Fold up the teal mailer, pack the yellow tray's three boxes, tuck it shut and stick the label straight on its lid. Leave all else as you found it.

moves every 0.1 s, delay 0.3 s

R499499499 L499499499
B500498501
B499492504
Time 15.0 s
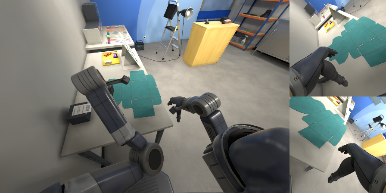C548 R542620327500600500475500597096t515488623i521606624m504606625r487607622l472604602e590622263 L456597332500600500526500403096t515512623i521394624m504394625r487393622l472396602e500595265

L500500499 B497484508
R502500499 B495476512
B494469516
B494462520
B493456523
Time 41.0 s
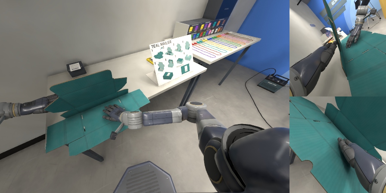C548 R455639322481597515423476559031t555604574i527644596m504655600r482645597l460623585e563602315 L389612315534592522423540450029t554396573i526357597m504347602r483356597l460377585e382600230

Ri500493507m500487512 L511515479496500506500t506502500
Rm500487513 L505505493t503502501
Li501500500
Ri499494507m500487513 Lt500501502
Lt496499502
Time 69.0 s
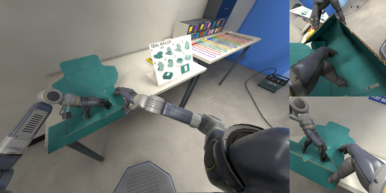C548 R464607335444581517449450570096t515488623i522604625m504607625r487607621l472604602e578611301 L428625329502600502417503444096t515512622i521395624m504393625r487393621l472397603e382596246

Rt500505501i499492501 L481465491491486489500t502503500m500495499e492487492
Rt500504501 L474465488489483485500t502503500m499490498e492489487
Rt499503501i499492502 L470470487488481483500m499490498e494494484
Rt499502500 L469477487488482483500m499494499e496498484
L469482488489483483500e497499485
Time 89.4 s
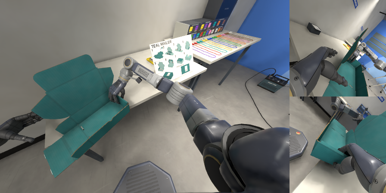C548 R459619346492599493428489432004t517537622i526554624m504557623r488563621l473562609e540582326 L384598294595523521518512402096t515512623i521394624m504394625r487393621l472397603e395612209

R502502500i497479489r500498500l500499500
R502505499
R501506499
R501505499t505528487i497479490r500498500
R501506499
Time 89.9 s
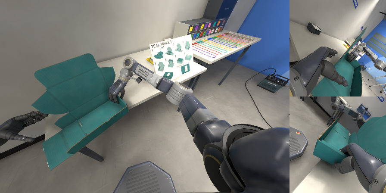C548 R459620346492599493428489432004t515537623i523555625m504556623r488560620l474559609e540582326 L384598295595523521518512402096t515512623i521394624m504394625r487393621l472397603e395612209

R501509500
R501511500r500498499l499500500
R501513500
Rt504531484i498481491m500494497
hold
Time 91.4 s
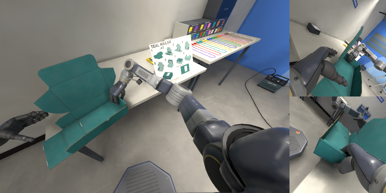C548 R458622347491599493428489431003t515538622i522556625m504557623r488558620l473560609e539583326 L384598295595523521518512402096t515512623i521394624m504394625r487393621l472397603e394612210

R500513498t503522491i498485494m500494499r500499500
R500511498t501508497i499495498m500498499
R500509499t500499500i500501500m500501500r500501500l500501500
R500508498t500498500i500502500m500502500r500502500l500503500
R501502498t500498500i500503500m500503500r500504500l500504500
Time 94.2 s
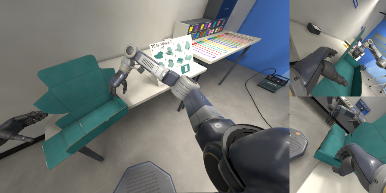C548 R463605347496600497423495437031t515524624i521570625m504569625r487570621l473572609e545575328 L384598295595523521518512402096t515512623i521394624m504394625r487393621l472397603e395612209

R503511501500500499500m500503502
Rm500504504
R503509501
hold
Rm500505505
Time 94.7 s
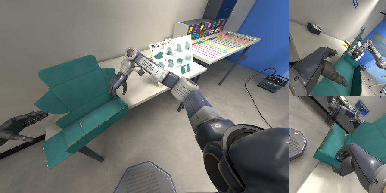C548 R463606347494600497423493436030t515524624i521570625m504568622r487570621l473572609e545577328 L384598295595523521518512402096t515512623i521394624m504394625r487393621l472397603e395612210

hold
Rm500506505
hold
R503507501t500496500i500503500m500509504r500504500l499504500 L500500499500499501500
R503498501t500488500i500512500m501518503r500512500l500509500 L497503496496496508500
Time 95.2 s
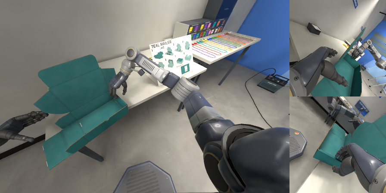C548 R463606347494600497423493436030t515524624i521570625m504569624r487570621l473572609e545577328 L384598295595523521518512402096t515512623i521394624m504394625r487393621l472397603e395612210

R502488500t500480500i500520500m501528502r501515501l500519499 L494506492491491515500
R501481499t500475500i500524500m501528498r501522501l500523496 L492507489489489519500
R501482498t500475499i500524498m500523497r500526500l499522493 L493508487489489520500e506499486
R500490497500502500500t500483498m499511498 L493508488488488520500e509506495
R498496496500505500500 L493508490489489518500e509509501
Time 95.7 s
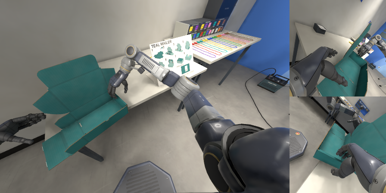C548 R464602347496600497423495437073t515505625i521590626m505595627r488587623l473592608e544574328 L381601292586543527527505404096t515512623i521394624m504394625r487393621l472397603e396611204

R495500494500510500500e508501500 L496505494493493512500e506506502
R491500490500514499500i500501500
R488500486500519499500
R485500483501524499500 L501500499
R482501480501529499500
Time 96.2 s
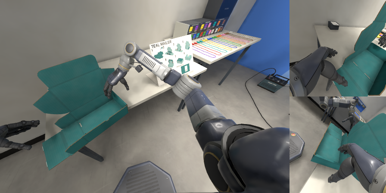C548 R461600344496600497415495448096t515488623i521606624m504607625r487606622l472605602e547574328 L377606288567567531542500409096t515512623i521394624m504394625r487393621l472397603e399614203

R480501479500532499500e505495501
R478501476500535499500
R477501476500536499500
R484500483500524500500
hold
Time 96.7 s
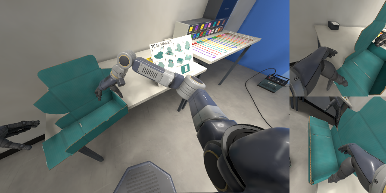C548 R451600336498600500400498494096t515488623i521606624m504606625r487606622l472605602e551574328 L377606288568567530541500409096t515512623i521394624m504394625r487393621l472397603e399614203

hold
R502500500
hold
hold
hold
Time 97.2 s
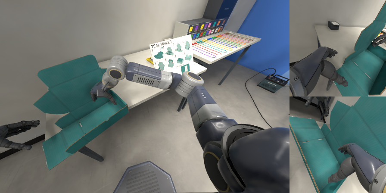C548 R446600330499600500402499522096t515488623i521606624m504606625r487606622l472605602e547570329 L377606288568567530541500409096t515512623i521394624m504394625r487393621l472397603e399614203

R502499500 L501499500
L502499501 B500500501
R503500501500501500500 L503499502 B500500503
R504500501 L503499503500501500500 B499500504
R505500502500501500500 L503499505 B499500505
R506499502500502500500 L504499506500502500500 B499499506
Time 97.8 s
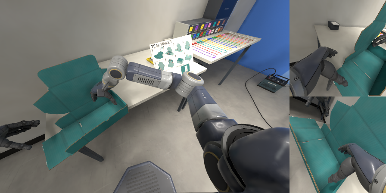C548 R446600330499600500402499522096t515488623i521606624m504606625r487606622l472605602e548570329 L377606288568567530541500409096t515512623i521394624m504394625r487393621l472397603e399614203

R507499503 L504500507 B499499508
R508499505500502500500 L505500509500502500500 B499499509
R508499504500502500500 L505499510500502500500 B499500510
R508500504500502500500 L505499511500502500500 B498500512
R510500505500502500500 L505499511500502500500 B498499513
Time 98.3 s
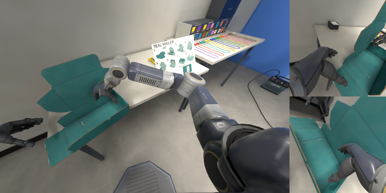C548 R449601332499600500403499525096t515488623i521606624m504606625r487606622l472605602e550571329 L379606292569567528539500408096t515512623i521394624m504394625r487393621l472397603e398613205

R511499506501503500500 L507499512500503501500 B498499514
R512499507501503500500e510496500 L509499514500503501500 B498499514
R512500507500503500500e512499499 L509499515500503500500 B498499516
R513499506500503500500e511502498 L508499516501503500500 B498499517
R514499507500504500500e512502498 L509499516501503500500 B498499518
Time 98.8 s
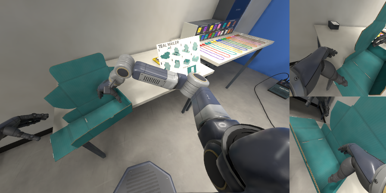C548 R453600335499600501404499529096t515488623i521606624m504606625r487606622l472605602e554571329 L382606299570567525534499406096t515512623i521394624m504394625r487393621l472397603e395612209

R514500507500504500500e512502498 L510500517500504500500 B498499518
R515500507500504500500e512501498 L511499518500504500500 B497498519
R516499507500504500500e512499498 L512499519500504500500 B497498520
R517499507500504500500 L513499518500504500500 B497498521
R517499507500504500500 L513499519500504500500 B497499522
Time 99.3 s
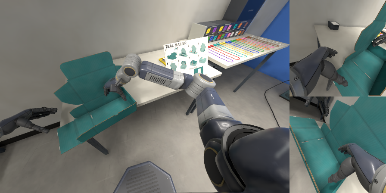C548 R460601339499600501407499536096t515488623i521606624m504606625r487606622l472605602e561572327 L386606308571567520527500404096t515512623i521394624m504394625r487393621l472397603e392611215

R518500507500505500500 L513499520500504500500 B497499523
R518500508500505500500 L514499520500504500500 B497499523
R519499507500505500500 L515499520501505500500e494493515 B497498523
R520499507500505500500 L515499520501505500500 B497498523
R520499507500505500500 L516499520500504501500 B497498524
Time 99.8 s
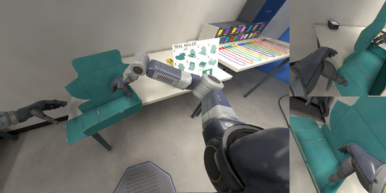C548 R469600344499600501410499544096t515488623i521606624m504606625r487606622l472605602e568572326 L393606319573567514519499402096t515512623i521394624m504394625r487393621l472397603e388608223

R520500506500505500500 L517500520500504501500 B497499525
R520500506500505500500 L517499519500505500500 B497499525
R520500506500504500500e516499493 L517499519500505500500 B496498524
R520499505500504500500 L517499520500505500500 B496498524
R521499504500505500500 L519499519501505500500 B497498525
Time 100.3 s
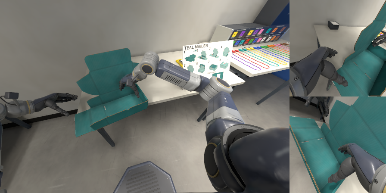C548 R478601347499600501414499551096t515488623i521606624m504606625r487606622l472605602e575573323 L400606329574567508511500401096t515512623i521394624m504394625r487393621l472397603e386605231

R521500505500505500500 L518499518501504500500 B497498525
R520500505500505500500 L518500518500504500500 B497498524
R520499503500505500500 L519499518500505500500 B497499524
R520499502500505500500 L519499517500505500500e500491520 B497499524
R520499503500505500500 L518499516500504500500 B497498523
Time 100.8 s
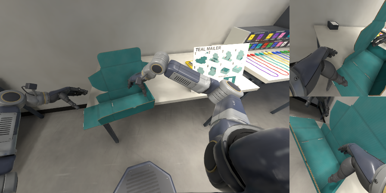C548 R490601351499600501419499559096t515488623i521606624m504606625r487606622l472605602e585575318 L410606340574567500501500400096t515512623i521394624m504394625r487393621l472397603e386602243

R519499503500505500500e511500492 L518499515500504500500 B497498523
R519500502500504500500e513498491 L519499515501504500500 B497499523
R518500501500504499500e511499492 L519500515501504500500 B497499522
R517499501500504499500e510501492 L518499514500504500500 B497498521
R518499501500504500500 L517499513500504500500 B497498520
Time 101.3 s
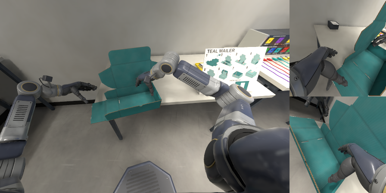C548 R500600353499600501425499566096t515488623i521606624m504606625r487606622l472605602e591575313 L419606349574567494492499400096t515512623i521394624m504394625r487393621l472397603e387599253

R518500501500504500500 L517499511500504500500 B497499520
R516500500500504500500 L517499511500504501500 B497499519
R514499499500504500500 L515500510500503501500 B498499518
R514499500500503500500 L515500509500503500500 B498499517
R514500500500503500500 L515499509501503500500 B498499516
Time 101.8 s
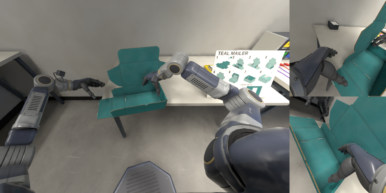C548 R510601354499600501431499572096t515488623i521606624m504606625r487606622l472605602e597576308 L430606357573567487484499401096t515512623i521394624m504394625r487393621l472397603e390595264

R513500499500503500500 L514499508501503500500 B498499515
R512499499500503500500 L513499507500503500500 B498499514
R511499499500503500500 L511499506500503500500 B498499513
R510499499e506498494 L511499506500502500500 B498499512
R509499499500502500500 L510499505500502500500 B498499511
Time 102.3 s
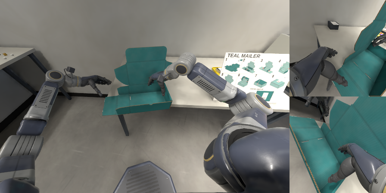C548 R518601354499600501436499576096t515488623i521606624m504606625r487606622l472605602e601578303 L438606363572567483478500403096t515512623i521394624m504394625r487393621l472397603e394593271

R508499499500502500500 L509500504 B499499510
R506500498500502500500 L507499503500501500500 B499500508
R505500499 L506500503500501500500 B499500507
R504499499 L504500502 B499500506
R503499498500501500500 L504499501501501500500 B500499504
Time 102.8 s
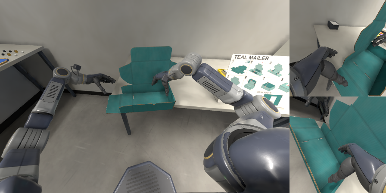C548 R523600354499600501439499579096t515488623i521606624m504606625r487606622l472605602e604578300 L443606366571567480474500404096t515512623i521394624m504394625r487393621l472397603e397591276

R502500498 L503499500 B500500503
R502500499
L500500499
hold
hold
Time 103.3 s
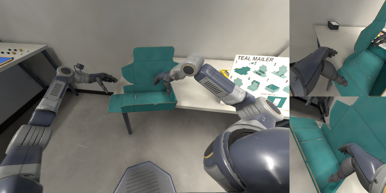C548 R524601354499600500440499580096t515488623i521606624m504606625r487606622l472605602e605578298 L445606367571567479472500404096t515512623i521394624m504394625r487393621l472397603e398591277

hold
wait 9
R500528499 L501502503t500499500i500504501m500501500r500502500l500502501
R499555500e499533485 L502505507t500491501i500514501m500510500r500511500l500508504
R499556500e498531485 L503506509t500488501i500514501m500512500r500513500l500510505
R500541500 L504505508t500492501i500505500m500512500r500512500l500505502
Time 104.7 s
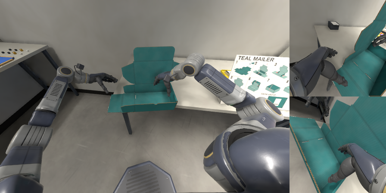C548 R525602354499600501440499580096t515488623i521606624m504607625r487606622l472605602e605581297 L445606367571567479472500404096t515512623i521394624m504394625r487393621l472397603e399591278

R500526499 L503505507t500494500i500503500m500505500l500502501
R499515499 L504505507t500498500i500501500m500499500
R500507504 L504506506500499500500t500491501i500506500m500501500
R502503509 L505507506t500498500i500501500m500502500
R503503516499500499500m499501501 L505508507t500492500i500504500m500503500
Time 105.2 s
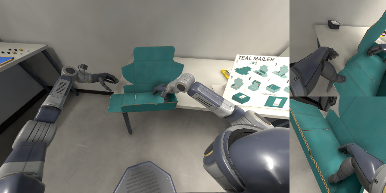C548 R524624354499600500440499580096t515488623i521606624m504607625r487606622l472605602e604592291 L447609372571567479472500404079t515501624i521407625m504407625r487408621l473408608e402589281

R503503521m499501501 L507507507t500502499i500498500
R503503518 L515507504
R503503513499500499500m498502501 L524507502t500504500i500498500
R502506505t501500500 L530507500
R502508499m498502501e500498501 L530506497
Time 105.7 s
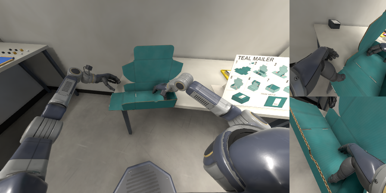C548 R525625361499600502440498580096t515488623i521606624m505605625r487606622l472605602e603592294 L449613376571567480473500404068t515493625i521412625m504409625r487409621l472407608e406589285

L523505488500498500500
Rt501501500 L513503479500496500500e486517479
Rt501501500 L508501473500494499500e481519472
R501508499t501503500 L509500470500492499500
Rt501504501m498501501 L514500472500489500500
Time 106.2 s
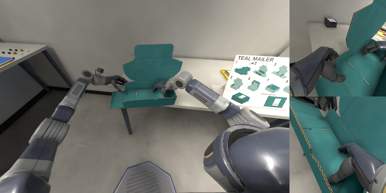C548 R525625364498600503439497579096t515488623i521606624m505606625r487606622l472605602e602591295 L463616375571567480474500403073t515497625i521409625m504409625r487409621l472407608e409594284

L520500476499486500500
Rt502503501 L525500482499486500500i500503500
L528499489500486500500
L529499494500486500500i500504501
L530499497500486500500
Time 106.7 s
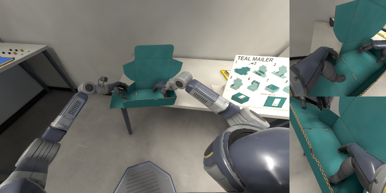C548 R525626364499600503439497579096t515489622i521606624m504607625r487606622l472605602e603591295 L471617360574567497496500400074t515497625i521407625m504409625r487409621l472407608e401607267

L530499502500486499500e516506510
L528499507500486499500i501502500
L526499513500487500500
Rt503503501 L524498517500488500500i501500500
Rm498500501 L519498521500490500500i501498500
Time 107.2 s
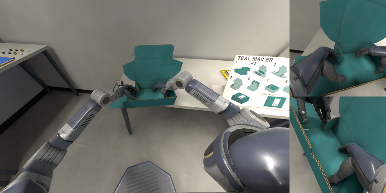C548 R525626364499600503439497579096t515489622i521606624m504607625r487606622l472605602e603591296 L485617359573567515520500402072t515497625i520411626m504409625r487409621l472407608e406610268

L515499521500492500500
L508499513500495500500i501498499
Rt502503501 Li500499500
hold
L498500498500501500500i499498500
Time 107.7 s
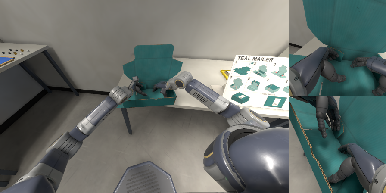C548 R525625365499600503439497579096t516489623i521606624m503607625r487606622l472605602e602591296 L497616369568567530540500408072t515497625i522410626m504410625r487409621l472407608e420609279

Rm499499500 L488501488500507500500m501498500e483501490
Rm500499500 L476502477500513500500i499498499e470503479
L467501476500514500500e467502474
L466500481500512500500e471500476
Rm500498501 L478500490500507500500e482498485
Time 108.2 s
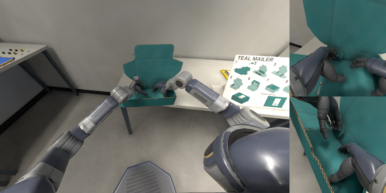C548 R525625364499600503439497579096t516490623i521606624m503607625r487606622l472605602e602591296 L495616367569567528537500407072t515497625i521410626m504409625r487409621l472407608e417609277

Li501501501
L500500499
Rm500498502
Rt501502500m500497502 L498500499
L484501497500503500500
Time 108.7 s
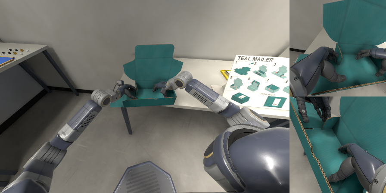C548 R525626364499600502439498579096t516490623i521606624m503607625r487606622l472605602e602591296 L483616359573567516522500402073t515497625i521409625m505409625r487409621l472407608e405610267

L468501495500506500500
L460499495500507500500
Rt501503501m500496501 L462498497500507500500
L466498498500506500500e485493490
Rt501504501m501496501 L471498496500505500500e488494491
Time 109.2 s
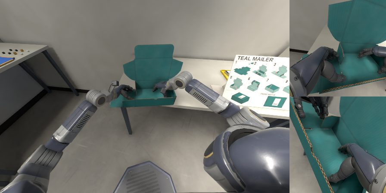C548 R525626364499600502439497579096t516490623i521606624m504608625r487606622l472605602e602591296 L476616358573567513517500402073t515497625i521410626m505409625r487409621l472407608e401610264

L481499488500502500500
Rt500504501m501496502 L491500480499498500500
L501501476499494500500
L508502477500492501500
L519501485500491500500
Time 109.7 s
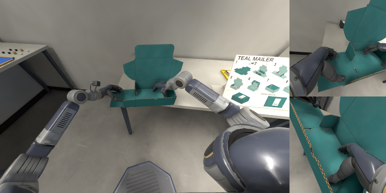C548 R525625365499600502440497580096t516489623i521606624m504607625r487606622l472605602e603591295 L460615354574567506508500400073t515497625i521410626m505409625r487409621l472407608e395608256

Rm501495501 L526500496500491500500
L520500509500491500500e509503514
L509500519500492500500e506497517
L503499525500494500500e505494520
L504500527500496500500e505492523
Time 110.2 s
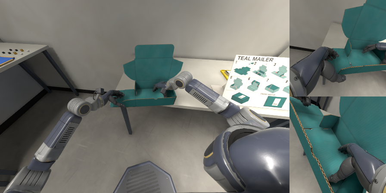C548 R525625365499600503440497580096t516489623i521606624m504607625r487606622l472605602e603591296 L466616346572567517523500403073t515497625i521410626m505409625r487409621l472407608e399615249

Rt499503500m501495502 L509500526500500500500
Rm501494502 L514500524500504500500
Rt499503501 L519500519500507500500
Rt499503501 L523500514501508500500t501497500
L525500508501510500500t501497500
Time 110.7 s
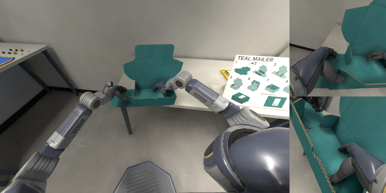C548 R525625365499600502440497580096t516489623i521606624m504607625r487606622l472605602e602591296 L470616359571567523531500405075t515499624i521410626m505409625r487409621l472407608e401611261

L527500502500511500500t501496500
L527499498500513500500e505489516
L528499495500515500500t502498500e505489515
L526498492500516500500i500500499e507491513
L526498489500516500500t502501500i500499499e508495511
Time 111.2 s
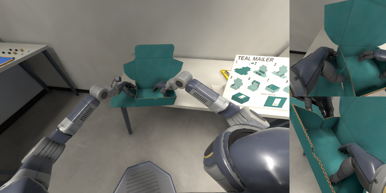C548 R525625365499600503440497580096t516489622i521606624m504607625r487606622l472605602e603591295 L484616364574567508511500401072t514496624i521409626m505409625r487409621l472407608e405604273

L522498486500513500500e507497508
L518499484500511500500m499500500e505500504
L510499488500507500500t502503501e502500501
Rm500494501 L504500495
Lt502505500
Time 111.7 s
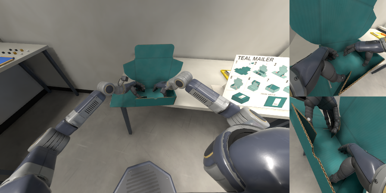C548 R525625364499600503440497580096t516489623i521606624m504607625r487606622l472605602e602591295 L497615358573567488484500401071t515495624i521409625m504409625r487409621l472407608e408601278

L499501500500499500500t502506500
Rm500494502 L488502508500492500500t503507499m501500500
L474502516500484500500t502507499
L464501514500481500500
L460501506500483500500e484506481
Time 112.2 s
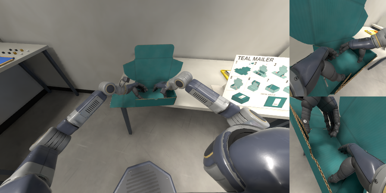C548 R525626364499600503440497580096t515489623i521606624m504607625r487606622l472605602e602591295 L498615356573567486481500402071t516495625i521409625m504409625r487409621l472407608e408602278

L459500497500485500500t499501500e482508475
L460500490500488500500t499498500e484510472
L474500492500493500500t498497500
L491500497t499497500
hold
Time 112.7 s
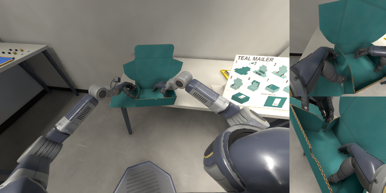C548 R525625364499600503440497580096t515489623i521606624m504607625r487606622l472605602e602591295 L478615361574567509512500401076t516500624i521409625m504409625r487409621l472407608e400606266

hold
L500500500
hold
hold
hold
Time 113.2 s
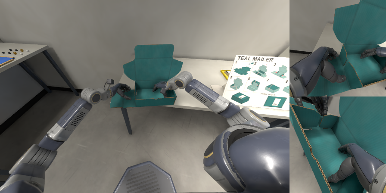C548 R525625365499600503440497580096t515489623i521606624m504607625r487606622l472605602e602591296 L473615359573567512516500401073t515498624i521409625m504409625r487409621l472407608e399607264

Rm500493501
hold
hold
Rm501493502
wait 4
Rm500493502 L479502472500500496500t500505500i500495500m500495500r500495500l500496498
L458504445501500493500t500513500i500489501m500486500r500490500l500490495e488528431
L454503438501500491500t500514499i500489500m500485500r500486500l500490495e496529421
L460505444501501492500e509524428
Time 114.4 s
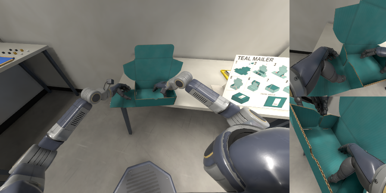C548 R525626364499600503440497580096t515489623i521606624m504606625r487606622l472605602e602591295 L472615358574567511515500401074t515497624i521409625m504409625r487409621l472407608e399607264

L468507453501502493500i500496499r500494500l499494497e517520440
L474509460501502494500e521516452
L480511468500501495500e522512463
L485512475500501496500
Rt501503500 L490514483500501497500
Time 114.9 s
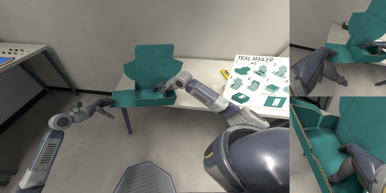C548 R525625365499600503440497580096t515489623i521606624m504607625r487606622l472605602e603591296 L451618329582555513516500401096t515512623i521397625m504393625r487393622l472398603e401620228

L495516490500501498500
L502526499
L509535507
L508526514
L504510517
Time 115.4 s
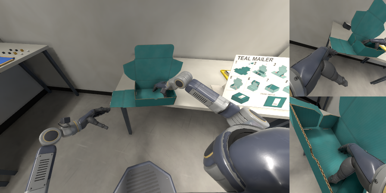C548 R525625365499600503440497580096t515489622i521606624m504607625r487606622l472605602e602591296 L445628319586550513515500401096t515512623i521394624m504393625r487393622l472396602e414627213

L500501517
L499498514
L500489508
L501478503500500499500e487494505
L502472501e485492504
